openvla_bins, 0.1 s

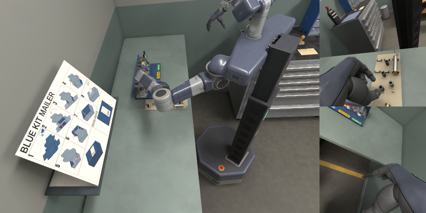R 428 -587 1520, 34 65 68, -90 1 44, 96, tips 15 -12 123, 21 106 124, 4 106 125, -13 107 122, -28 104 102. L 39 -66 1365, 22 76 62, -87 44 -24, 9, tips 15 -30 125, 15 -64 125, 6 -44 74, -10 -40 66, -22 -39 59. Base. Camera 1074, -9 -63 -77

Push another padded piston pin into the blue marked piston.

128 128 128 128 128 128 255 128 128 128 128 128 128 128 128 128 128 128 128 128 128 128 132 132 124 128 121 103 25 128 128 128 128 128 128 128 128 128 128 128 128 128 128 128 128 128 128
